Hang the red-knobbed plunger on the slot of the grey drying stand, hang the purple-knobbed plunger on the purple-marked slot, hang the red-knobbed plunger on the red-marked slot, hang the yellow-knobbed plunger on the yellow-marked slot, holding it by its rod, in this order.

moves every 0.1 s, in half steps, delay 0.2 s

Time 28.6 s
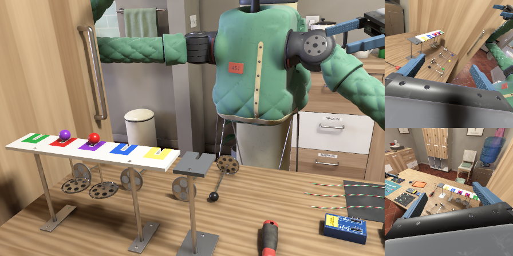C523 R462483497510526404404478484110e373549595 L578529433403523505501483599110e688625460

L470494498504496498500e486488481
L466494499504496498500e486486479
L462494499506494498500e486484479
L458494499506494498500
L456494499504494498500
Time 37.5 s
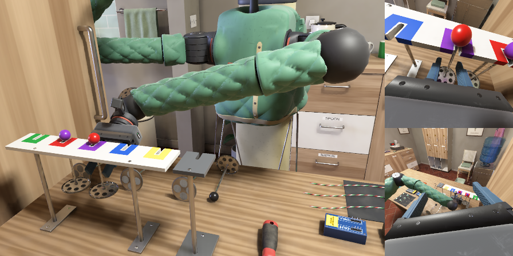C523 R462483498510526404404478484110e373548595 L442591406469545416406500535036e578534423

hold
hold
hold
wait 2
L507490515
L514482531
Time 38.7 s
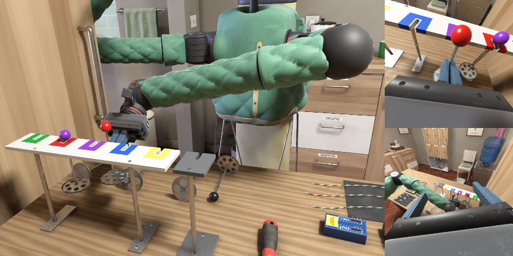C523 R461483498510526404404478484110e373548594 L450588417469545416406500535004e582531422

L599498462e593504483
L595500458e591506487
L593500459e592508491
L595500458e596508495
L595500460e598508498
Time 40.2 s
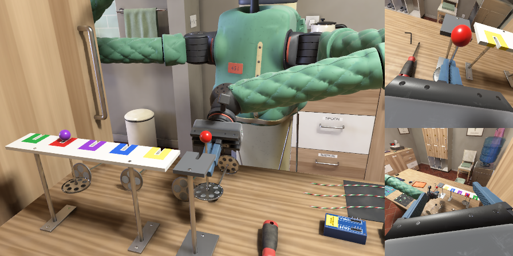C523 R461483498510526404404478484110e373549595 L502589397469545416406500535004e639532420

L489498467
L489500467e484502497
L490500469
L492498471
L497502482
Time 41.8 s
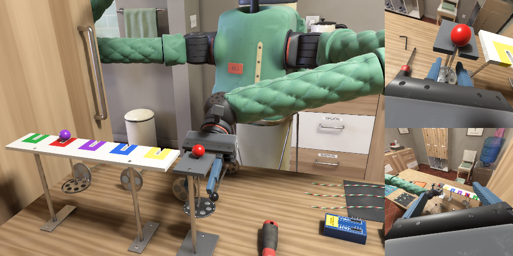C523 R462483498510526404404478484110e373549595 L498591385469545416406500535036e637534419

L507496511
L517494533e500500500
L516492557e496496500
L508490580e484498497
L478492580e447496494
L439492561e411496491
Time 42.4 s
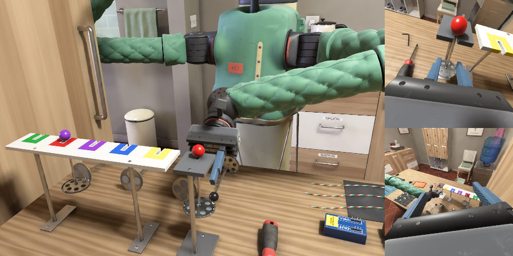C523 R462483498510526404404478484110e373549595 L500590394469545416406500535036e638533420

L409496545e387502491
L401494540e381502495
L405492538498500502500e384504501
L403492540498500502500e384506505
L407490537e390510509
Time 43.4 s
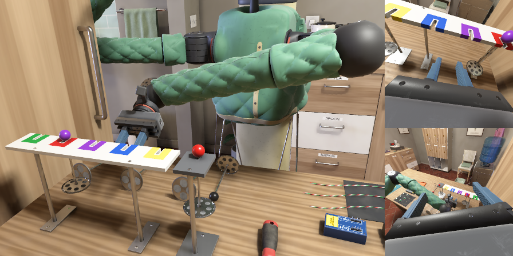C523 R461483498510526404404478484110e373548595 L449588420469544416406500534036e580531423

L422492532498500500500e416514529
L442494525e432514525
L463494517e459512515
Le479510508
hold
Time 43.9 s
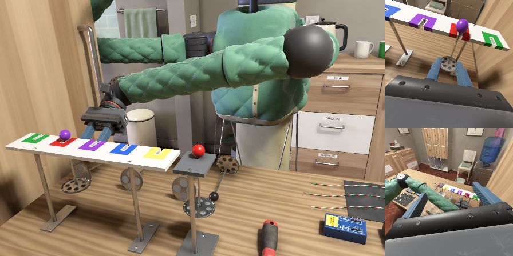C523 R461483498510526404404478484110e373548594 L429587427469543415406500534036e561532429

L504496500
hold
hold
L495504484
L489512467
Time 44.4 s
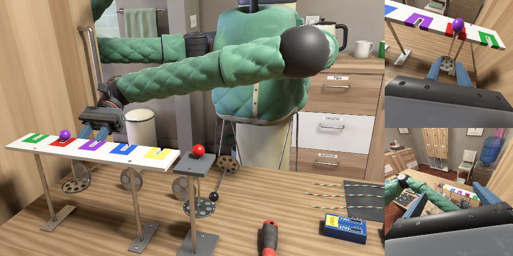C523 R462483498510526404404478484110e373548594 L429587427469543415406500534036e560532429

L484516453
L484514447500502500500
L486508455
L489500467e490510503
L495496484
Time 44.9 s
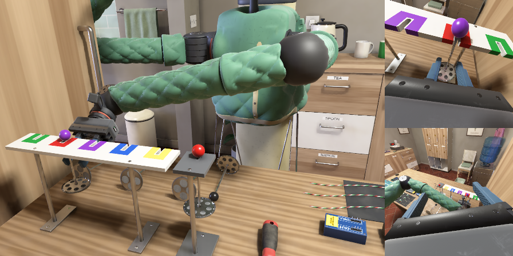C523 R461483497510526404404478484110e373548594 L425591416469543415406500534036e560536429

L502494498
hold
L502496500500500502464
hold
hold
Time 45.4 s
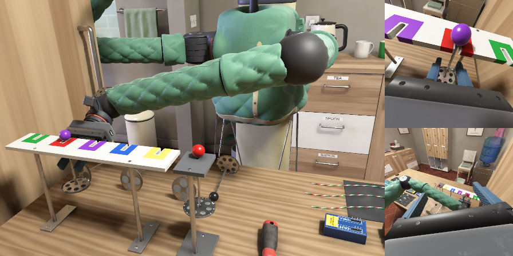C523 R462483498510526404404478484110e373548594 L423591413469543415406500535036e560536429

hold
hold
hold
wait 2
L507488511
L512482525
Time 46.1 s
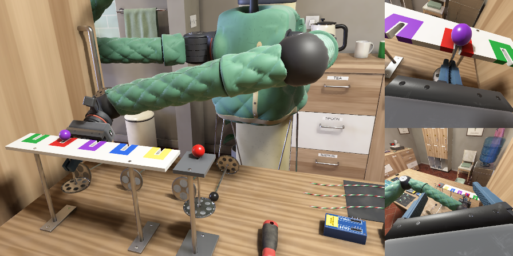C523 R462483498510526404404478484110e373548594 L423591413468543415406499535004e560536429

L517484541
L526490548
L545492541
L564492521e533492487
L572496492
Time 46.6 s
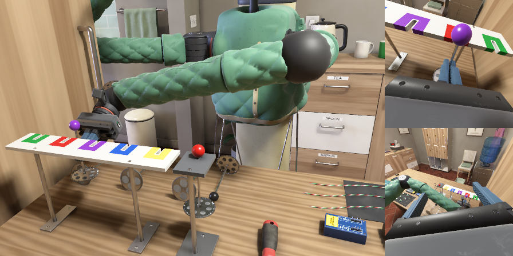C523 R461483498510526404404478484110e373548594 L428588422468543415406499535004e561535429

L570500470
L558502467
L540500477
L521498490
hold
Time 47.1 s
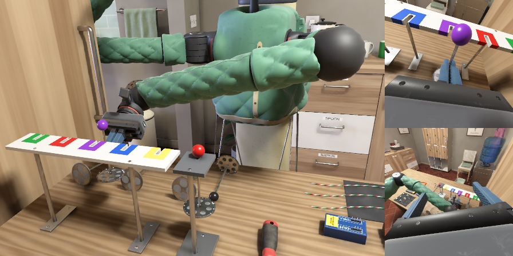C523 R462483497510526404404478484110e373548594 L444588418468543416406499535004e576533423

hold
hold
hold
hold
L504496500
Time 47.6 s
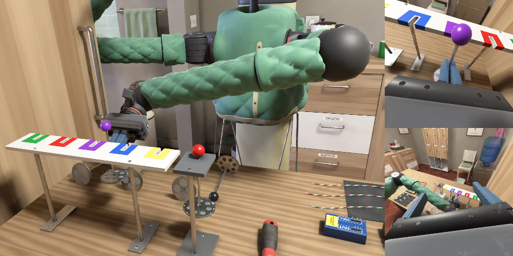C523 R461483498510526404404478484110e373548595 L446589417468543415406499535004e578533423

hold
hold
hold
L497498484498500498500e490502503
L492498469e488504503
L489498467500500500500e490510501
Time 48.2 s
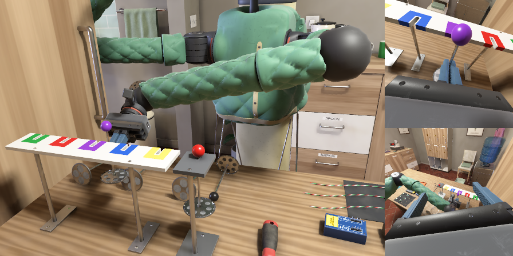C523 R462483498510526404404478484110e373548595 L446589417468543415406499535004e579533423

L491498467e490512501
L492498469e492512501
L492498471e490514501
L494504480e488514501
L499508492
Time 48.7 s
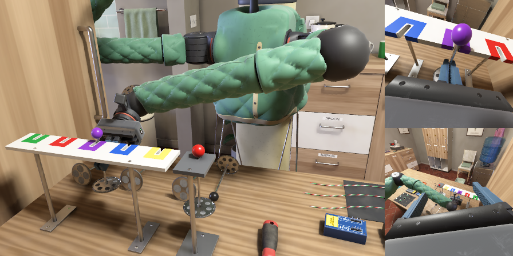C523 R462483498510526404404478484110e373548595 L442589408469543415406500534004e578533423

hold
hold
hold
hold
L502498500500500500532
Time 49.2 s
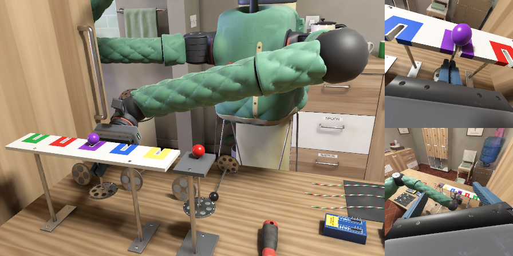C523 R462483498510526404404478484110e373548595 L441591405469543415406500535004e578534423

hold
hold
hold
hold
hold
L504496504
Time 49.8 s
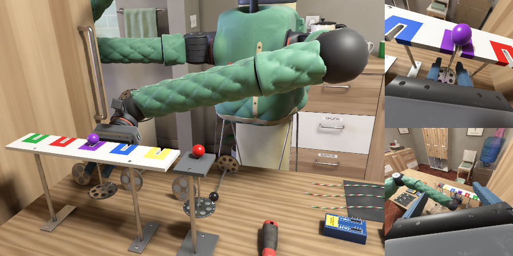C523 R462483498510526404404478484110e373548595 L441591405469543415406500535036e577534423

L510494521
L519492541
L533492558
L549490560e514496497
L569490531e541490491
L588492497502500500500e569496485
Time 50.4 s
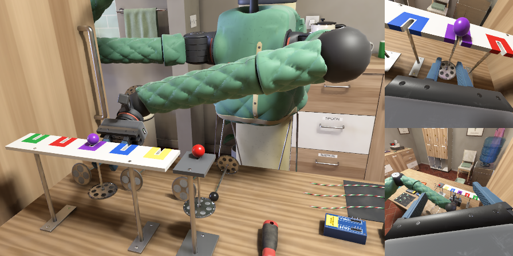C523 R462483498510526404404478484110e373548595 L447590415469543415406500535036e581533422

L594494475e583502484
L596494466e591504485
L594492467502498500500e589502489
L592492467e590500493
L594492467e594502497
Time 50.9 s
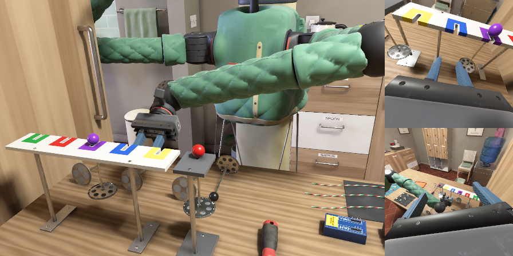C523 R462483497510526404404478484110e373548595 L468589413469543416406500535036e600531419

L592494467502500498500e598506498
L590494465e596508503
L586494467e587504507
L566494477e567506507
L549494484e547504506
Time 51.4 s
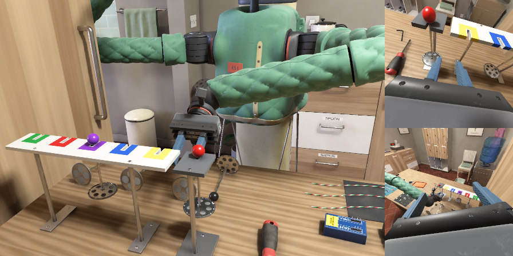C523 R462483498510526404404478484110e373549595 L495587403469545416406500535036e633530419

L525496492e522506502
hold
hold
hold
L497506484
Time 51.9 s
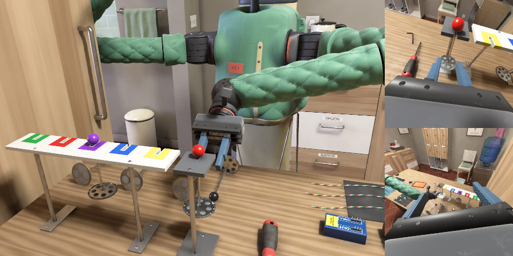C523 R462483498510526404404478484110e373549596 L503586400469545416406500535036e640530421

L489514465
L484516453e483516493
L482514449e481514493
L484508453e484510495
L491500465e486506497
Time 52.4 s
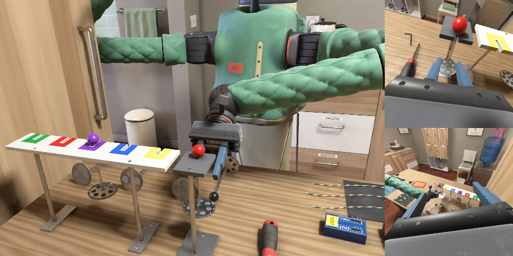C523 R462483497510526404404478484110e373549595 L501589393470545416406500534036e638532420

L497496482
hold
hold
L502496500500500502464
L502496500
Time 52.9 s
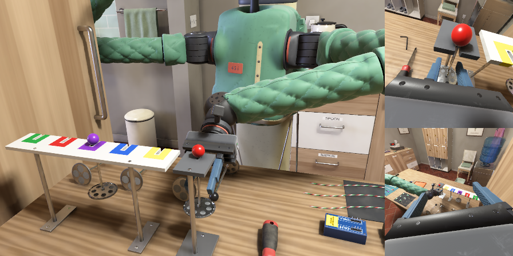C523 R462483498510526404404478484110e373549595 L498591385470545416406500534036e636533419

hold
hold
hold
hold
hold
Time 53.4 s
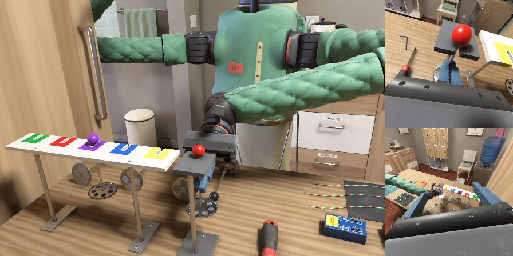C523 R462483498510526404404478484110e373549595 L498591385469545416406500534004e637533419

hold
L507490515
L515484533
L522484552e504496502
L521488569e496490502
L496490581
L466492581
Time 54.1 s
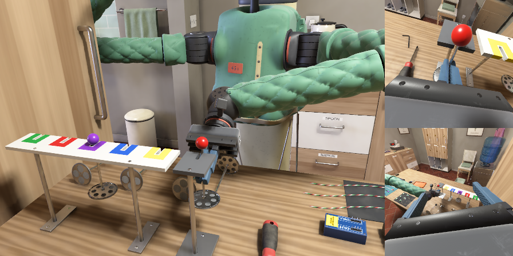C523 R462483498510526404404478484110e373549595 L500589391469545416406500534004e638532420

L433496567e403494490
L412498549e387498491
L405498540e385504495
L405498538e384506501
L407494537500502500500e388506507
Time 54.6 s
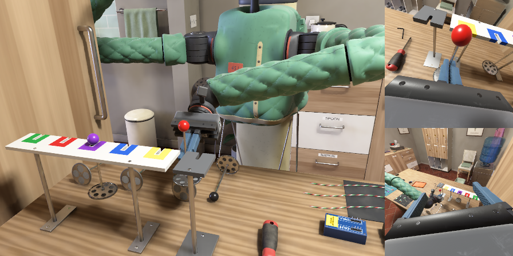C523 R461483498510526404404478484110e373549595 L488587410469545416406500534004e621530418

L407494539e390508511
L405494540e389510515
L407496537e393514518
L407498537e395516522
L404498536e394512528
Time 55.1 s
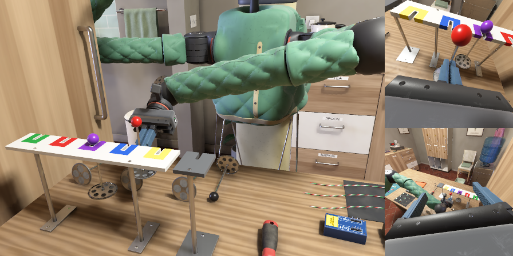C523 R462483498510526404404478484110e373548595 L458587421469545416406500535004e585530421

L408498523
L413498513
L431502495
L454504481
L481500483
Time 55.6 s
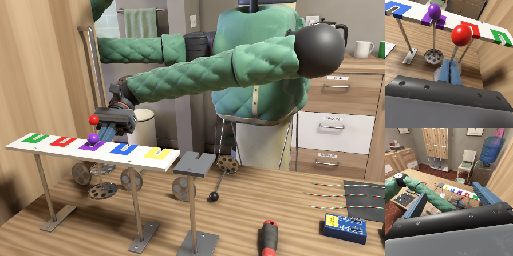C523 R461483498510526404404478484110e373548594 L434588427469545416406500535004e565532427

hold
hold
hold
L497498486
L490498471e490508503
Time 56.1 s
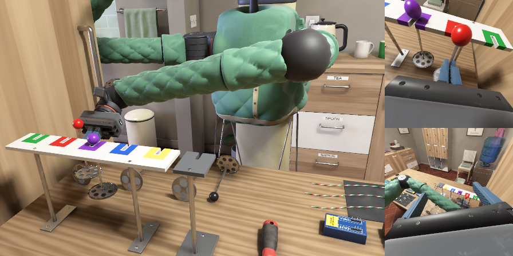C523 R462483498510526404404478484110e373548594 L428589424469545417406500535004e561534429

L489498465e490508503
L491498467e490510503
L492498469
L492498471
L494502480
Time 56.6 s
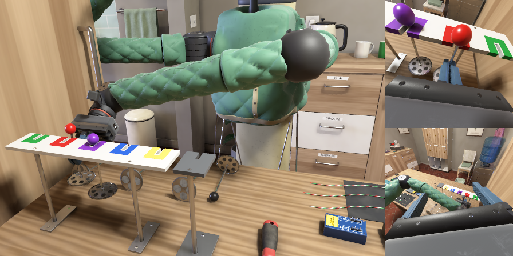C523 R461483498510526404404478484110e373548594 L425589417469545416406500535004e560534429

L499506492
hold
hold
hold
L502498502500498500532
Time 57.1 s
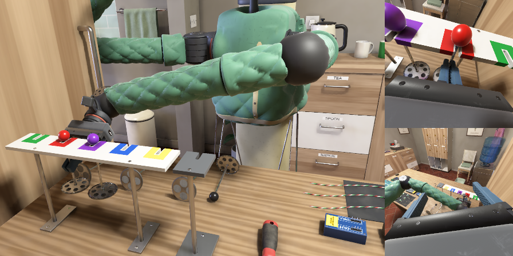C523 R461483498510526404404478484110e373548594 L423591412469545416406500535004e560536429

hold
hold
hold
hold
hold
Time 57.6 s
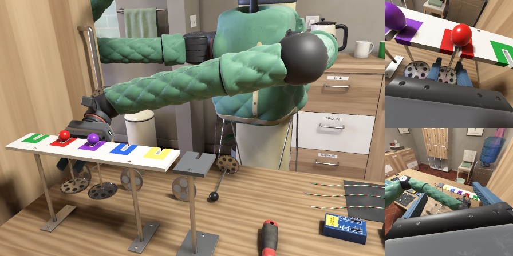C523 R462483498510526404404478484110e373548594 L423591412470545416406500534036e560536429

L507496511
L514494531
L522490548500504494500
L527488558498512480500
L526488554495520466500e493462511
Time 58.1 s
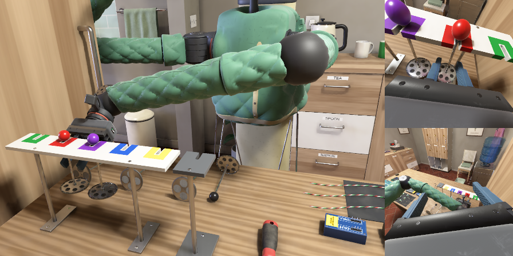C523 R461483498510526404404478484110e373548594 L425590418469546417407502535036e560535429

L523490542494524454500
L521490536494530446500
L523492534494532446500
L527492534494534448506
L529494534494534448500
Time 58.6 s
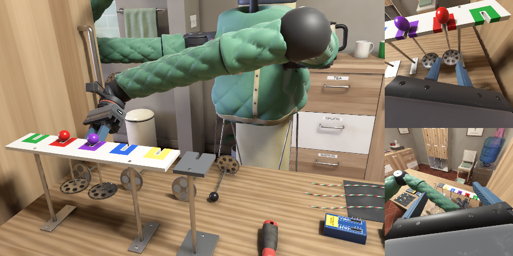C523 R461483498510526404404478484110e373548594 L431589429470553421424537554036e561524431

L529496534496534448511e497456516
L529498536496536450500e499458516
L531498532496538450500
L531502532496540450500
L532504530496540452500
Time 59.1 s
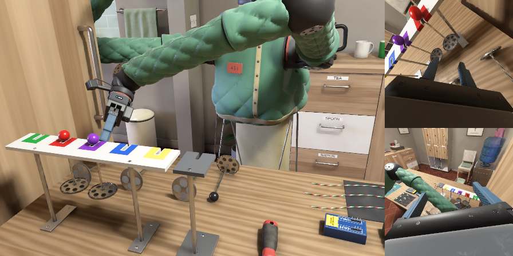C523 R462483498510526404404478484110e373548594 L438588439473563427472567569047e563509435

L532506530496540454500
L532504528498542454500
L530506526499544456500
L530508524499544458500e503482508
L530510524499544458500
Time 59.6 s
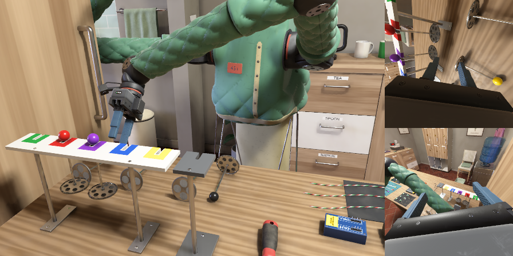C523 R462483498510526404404478484110e373548594 L447591447477573436538567564047e567499438

L530512524499546458500
L528512520499548460500
L525514518499550460500
L523516518501550462500
L519516517501550464500
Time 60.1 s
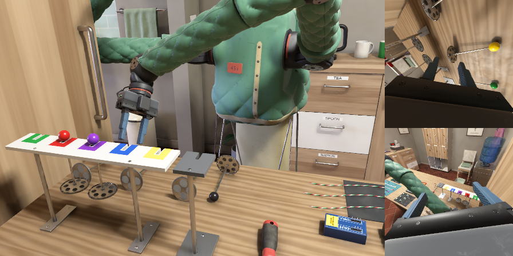C523 R462483498510526404404478484110e373548594 L453594453480580444580547538047e569494440

L517516513501550464500e496504500
L515518513501552466500e496506498
L513520511502554468500
L511518507502548472500
L508514505502536478500
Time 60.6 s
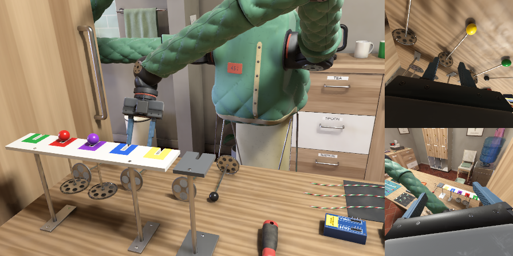C523 R461483498510526404404478484110e373548594 L458600457484587454599515492047e571493440

L506508504501524484500
hold
L502496502500502500500
hold
hold
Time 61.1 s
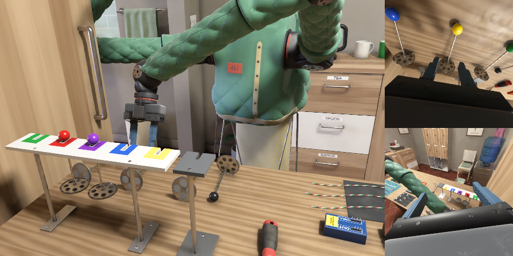C523 R461483498510526404404478484110e373548594 L459603457486590459595500469047e571495439

L501518490500500500495
L500542480500500500489
L498558474e479546486
L496562472e477546488
L496554476e479544488
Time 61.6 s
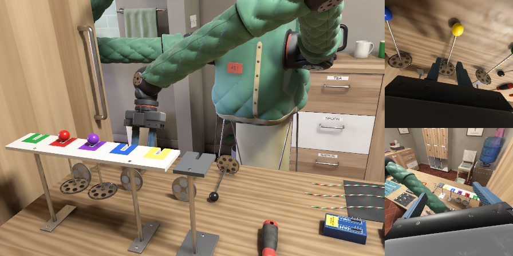C523 R462483498510526404404478484110e373548594 L458609454486590459595500468036e570498437

L497538482e481536491
L501518492
hold
hold
L502496500500500500464
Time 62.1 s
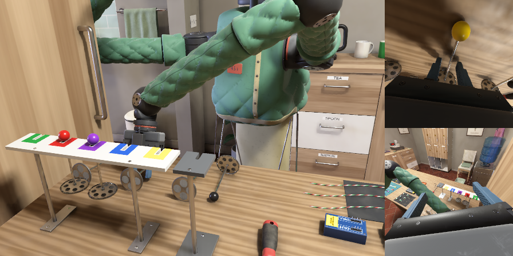C523 R462483498510526404404478484110e373548594 L457621449486590459595500468036e567505435

hold
hold
hold
hold
hold
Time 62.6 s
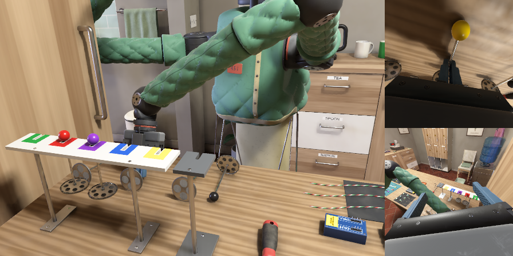C523 R461483498510526404404478484110e373548594 L457621449486590459595500468004e567505435

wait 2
L502474502
L502450502500496502500
L506440498497480512500
L508442495496462520500
L509446491494450529500
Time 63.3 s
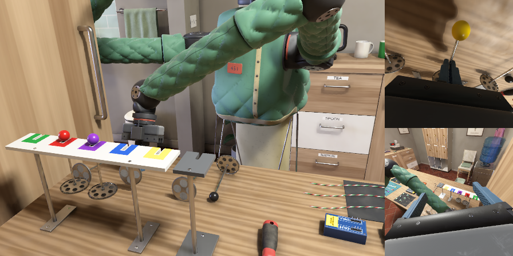C523 R462483498510526404404478484110e373548594 L457614449486590458596502472004e568503436

L511450487495444533500e504484506
L517458485495444535500e506486504
L521460482493446535500
L523462480493448537500
L524464478493448539500
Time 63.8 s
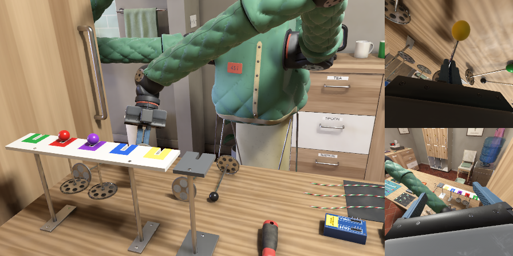C523 R461483498510526404404478484110e373548595 L460601446485583446594530519004e573496437

L528468476493448541500
L528470472493450543500
L528474472493454543500
L530476470493454545500e523514486
L532478467494454547500e525518484
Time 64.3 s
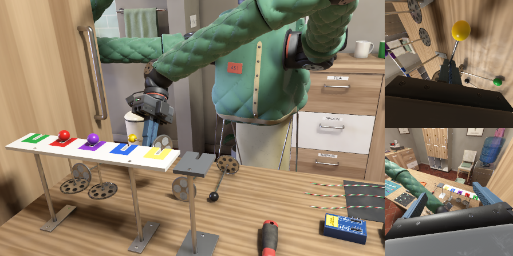C523 R462483498510526404404478484110e373548595 L467593439484573433557562554004e580495435

L532478467494456549500e527526480
L531482465494458549500e526532478
L531484461494458551500e526536478
L529488464494460553500e526540476
L527490464494462553500e524544476
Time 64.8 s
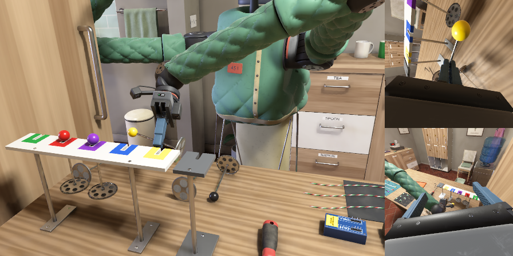C523 R462483498510526404404478484110e373548595 L475588428484560422491578562004e591501430

L527490462494464555500e524546478
L525494462494466555500e526554476
L521494462494468555500e522558476
L517498463494470555500e516560479
L513500463493470559500e512562479
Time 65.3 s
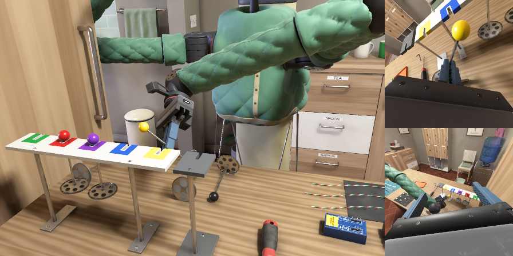C523 R462483498510526404404478484110e373549595 L481586419484549414440564548004e599510425

L511502463493472559500e509566481
L505502465493474559500e505560484
L503504466495476559500e495532492
L502502474494482547500e492512497
L500500480495486537500e488508499
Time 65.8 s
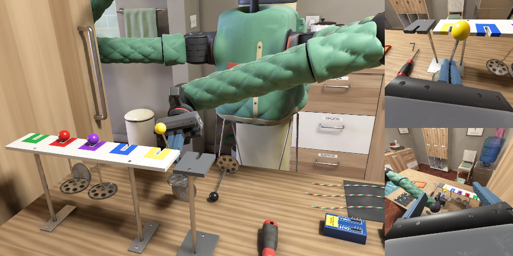C523 R462483497510526404404478484110e373549595 L484587408485535408405521524004e604525420

L501500490498494520500e488504501
hold
L504496502500500500500
hold
L502496498
